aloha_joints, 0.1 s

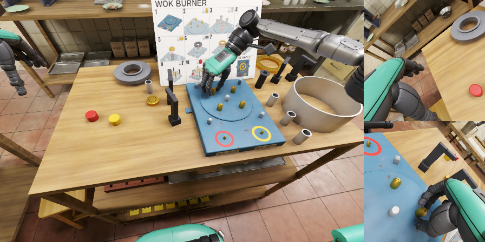R joints 99 40 -99 59 132 -84 -94, 564 -211 55, -1 1 -100, -32 95 1, 25, tips 14 27 124, 23 67 125, 6 66 125, -10 40 66, -22 39 59. L joints 100 72 -78 111 71 -73 41, 542 298 178, 0 0 -100, -100 -2 0, 96, tips 15 12 123, 21 -106 124, 4 -106 125, -13 -107 122, -28 -104 102. Torso joints 219. Base. Head -10 42. Camera 148 -14 423, 61 -13 -78, -17 -99 3
[1.741, 1.263, -1.362, 1.936, 1.242, -1.279, 0.716, 1.00, 0.015, 0.012, 0.123, 0.021, -0.106, 0.124, 0.004, -0.106, 0.125, -0.013, -0.107, 0.122, -0.028, -0.104, 0.102, 1.720, 0.696, -1.720, 1.035, 2.309, -1.468, -1.639, 0.26, 0.014, 0.027, 0.124, 0.023, 0.067, 0.125, 0.006, 0.066, 0.125, -0.010, 0.040, 0.066, -0.022, 0.039, 0.059, 0.219, 0.000, 0.000, 0.000, -0.171, 0.741]

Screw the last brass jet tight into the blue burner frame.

[1.740, 1.264, -1.362, 1.935, 1.243, -1.278, 0.715, 1.00, 0.015, 0.012, 0.123, 0.021, -0.106, 0.124, 0.004, -0.106, 0.125, -0.013, -0.107, 0.122, -0.028, -0.104, 0.102, 1.699, 0.445, -1.717, 0.693, 2.223, -1.820, -2.119, 0.25, 0.015, 0.027, 0.124, 0.023, 0.067, 0.125, 0.006, 0.066, 0.125, -0.010, 0.040, 0.066, -0.021, 0.039, 0.059, 0.220, 0.000, 0.000, 0.000, -0.171, 0.741]
